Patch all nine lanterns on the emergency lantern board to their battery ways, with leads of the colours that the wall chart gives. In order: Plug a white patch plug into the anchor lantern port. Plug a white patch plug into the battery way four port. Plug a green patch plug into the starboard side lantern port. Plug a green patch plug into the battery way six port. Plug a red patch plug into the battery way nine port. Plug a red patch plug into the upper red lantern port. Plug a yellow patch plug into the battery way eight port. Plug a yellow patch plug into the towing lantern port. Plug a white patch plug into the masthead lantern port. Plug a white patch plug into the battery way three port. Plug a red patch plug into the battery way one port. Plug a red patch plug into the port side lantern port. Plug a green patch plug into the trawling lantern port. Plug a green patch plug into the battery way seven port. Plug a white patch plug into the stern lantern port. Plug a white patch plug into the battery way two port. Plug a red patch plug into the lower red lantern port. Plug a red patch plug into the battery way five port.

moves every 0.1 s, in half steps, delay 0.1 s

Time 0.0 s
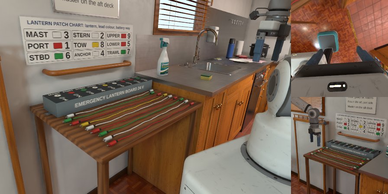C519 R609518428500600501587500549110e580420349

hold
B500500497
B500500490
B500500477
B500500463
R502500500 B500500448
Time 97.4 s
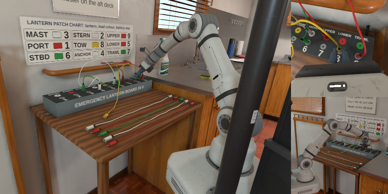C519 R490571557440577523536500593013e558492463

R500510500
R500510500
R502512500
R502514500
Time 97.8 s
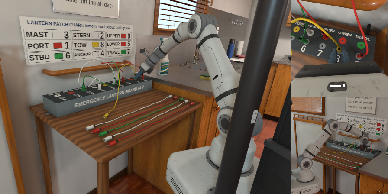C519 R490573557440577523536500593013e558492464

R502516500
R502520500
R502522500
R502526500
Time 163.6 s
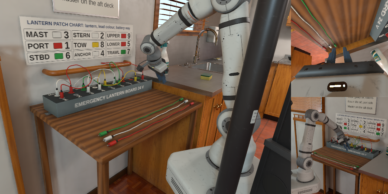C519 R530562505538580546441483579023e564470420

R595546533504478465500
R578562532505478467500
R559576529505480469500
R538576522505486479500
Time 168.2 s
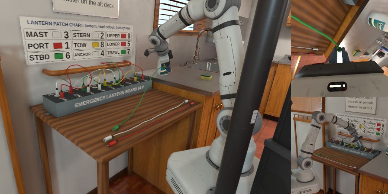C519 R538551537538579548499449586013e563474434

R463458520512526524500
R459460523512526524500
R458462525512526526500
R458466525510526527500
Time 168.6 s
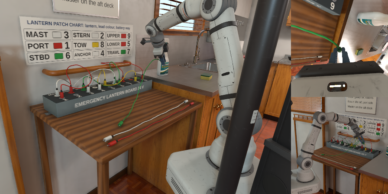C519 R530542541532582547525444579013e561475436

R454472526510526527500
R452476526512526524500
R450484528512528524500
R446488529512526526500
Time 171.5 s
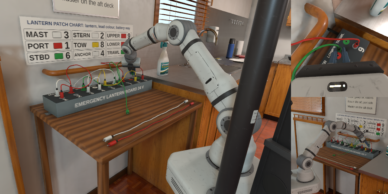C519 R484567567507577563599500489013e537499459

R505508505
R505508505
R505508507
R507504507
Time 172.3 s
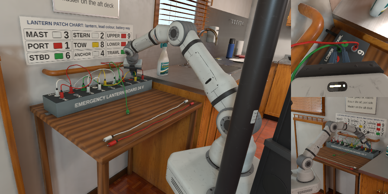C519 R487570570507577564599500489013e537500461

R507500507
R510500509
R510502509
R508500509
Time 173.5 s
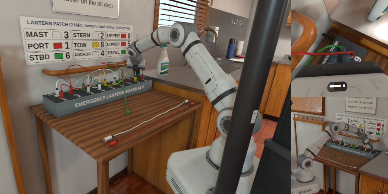C519 R492570575507577564599500489013e539501464

R507502507
R505504503
R500508500
R500510498
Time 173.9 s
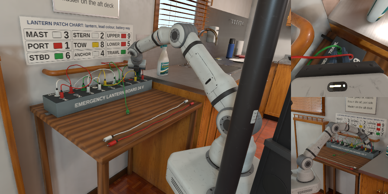C519 R493571577507576564599500489013e540502465

R500512498
R500512500
R500512500
R500514500
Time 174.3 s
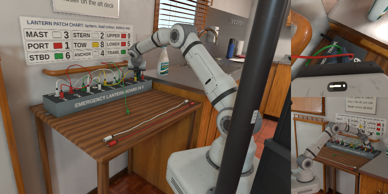C519 R493573577507576564599500489013e539502465

R500518500
R500520500
R500524500
R500528500
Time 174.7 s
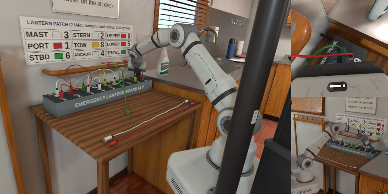C519 R493574577507575565599501489013e539502465

R500532500
hold
hold
R500512500
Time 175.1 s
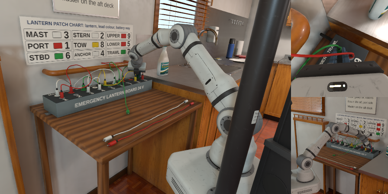C519 R493575577507575566599501489013e539503465

R500502498496500499510
R500500498496500499509
hold
hold
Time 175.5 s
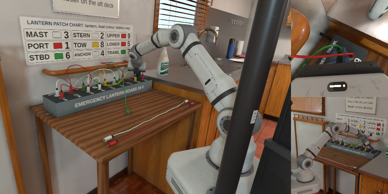C519 R493575576507576564599500489019e539503465

R500494498
R500478486
R497456470498500500500
R496436454486498500500
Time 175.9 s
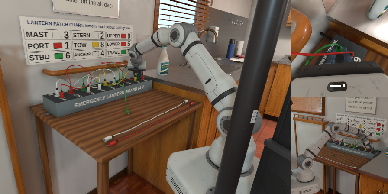C519 R493572575507577564599500489022e540502464

R495426444472496501500
R494422438462496500500
R491422435459496499500
R490430427459494499500
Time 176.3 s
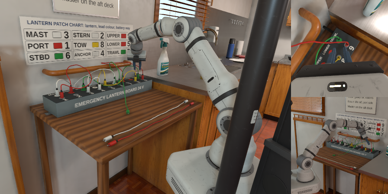C519 R492557563506588547600498492022e542496460

R490442416459494499500
R489462407459494499500
R487486399459494499500
R487504395459496499500
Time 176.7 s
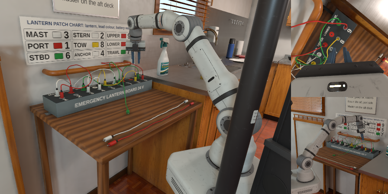C519 R489547542505598518600496498022e542494457

R487512395459496499500
R487514397459494499500
R487516397459494499500
R487516395459496499500
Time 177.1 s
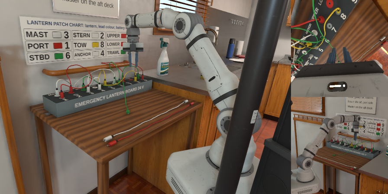C519 R486549523505600494600495502022e541492455

R487518395459496499500
R487518395459494499500
R487520397457494499500
R488528401457496499500
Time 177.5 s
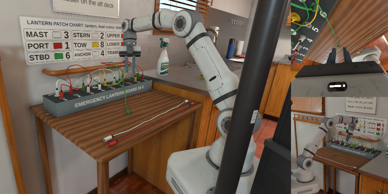C519 R483553499507593463600496508022e540491451

R489540407459496499500
R492562424459494499500
R497582446459494499500
R499594468459496499500
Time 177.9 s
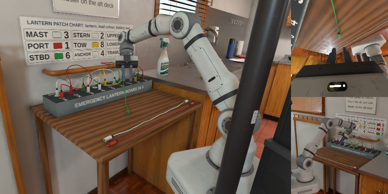C519 R481565483510578438599498513022e536494453

R500594478463496498500
R502584486476498500500
R502568489488500500500
R503538493496500501500
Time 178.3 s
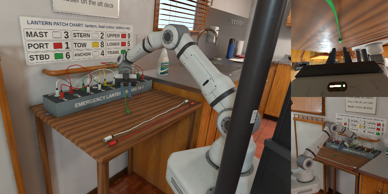C519 R481581480511565425599500515022e531503460

hold
hold
hold
hold
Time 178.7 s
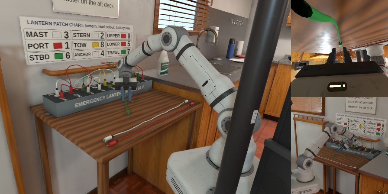C519 R482585479511565424599500515022e530505461

R505502483500502500500
R510506464500506500500
R511512454500506500500
R509520458500506498500
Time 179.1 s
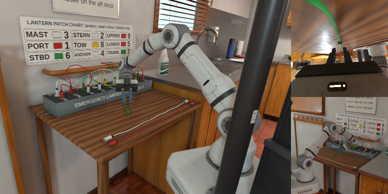C519 R483585474509565424599500512022e531503459

R507528468
R505530479500502500500
R502526488
R501520494
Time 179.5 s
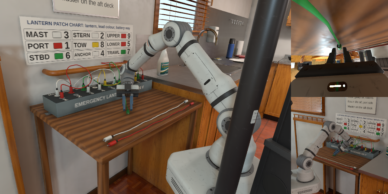C519 R484592468508564424599500510022e531501457

R500510498
hold
R500502500500500500484
hold
hold
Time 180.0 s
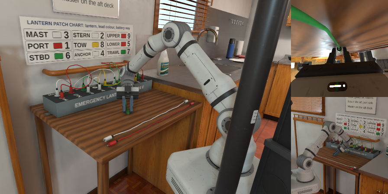C519 R484593468508564424599500510022e531501457

hold
hold
hold
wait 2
R502478502
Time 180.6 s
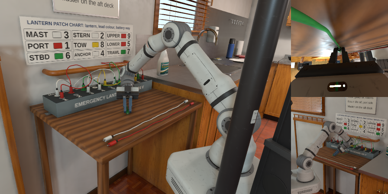C519 R484593468508564424599500510013e531501457

R503454506502498500500
R505428515511494506500
R508414525520492511500
R515410544527488516500
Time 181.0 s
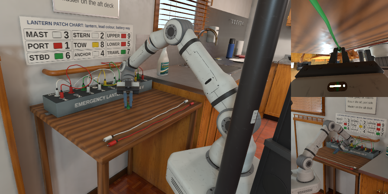C519 R484585470508567426599501512013e534497455

R520416560529486517500
R522422571529486517500
R523424577529486517500
R525426579531484517500
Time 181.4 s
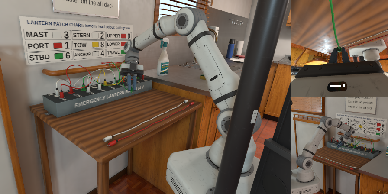C519 R489565483504583444597511523013e544487448

R525428581531484517500
R525428579531486517500
R525428581531486517500
R525428581531486517500
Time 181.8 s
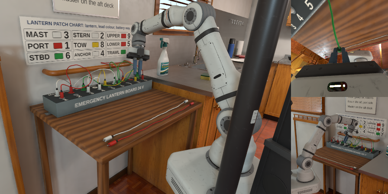C519 R494551498499592461592516535013e549484447

R523428581531486517500
R525428581531486517500
R523428579531486517500
R521428580531486517500
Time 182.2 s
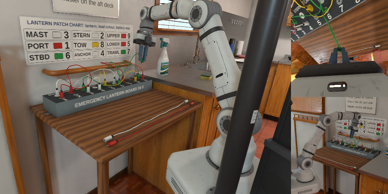C519 R500534517489598485585517550013e556482447

R515430581531486517500
R493436578532484519500
R463450569532484519500
R426480545531486517500
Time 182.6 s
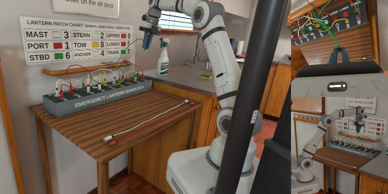C519 R500519534476597505576515563013e556484451

R406512520531486517500
R410546507532486519500
R432572505532486521500
R465592508532486519500
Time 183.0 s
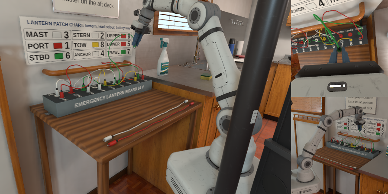C519 R485522539465591521569510572013e554483448

R491602508529486517500
R510606509525488516500
R513608508518492513500
R511604504511496506500
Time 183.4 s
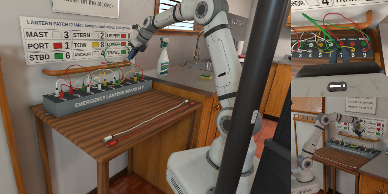C519 R481542541451580535560502580013e558479443

R509600503
R506582501
R504562499
R502532498
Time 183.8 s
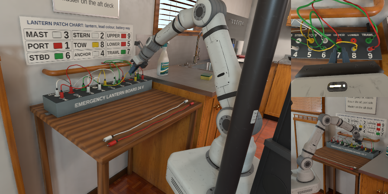C519 R483564542448577538559500581013e556481447

R500512498
hold
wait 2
R500500500
R500504500
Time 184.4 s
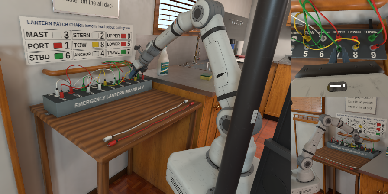C519 R483567542448577538559500581013e556482447

R498508500
R498510500
R496510501
R496510501
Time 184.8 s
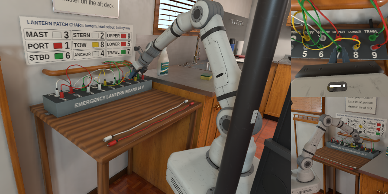C519 R482568542449577538559500581013e555482448

R494508503
R492506503
R488504504
R488502504
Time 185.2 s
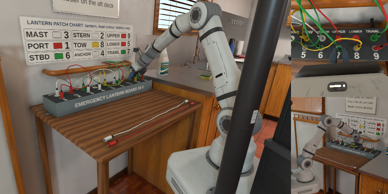C519 R481570543448577538559500581013e554483449

R490502504
R490502504
R490502504
hold
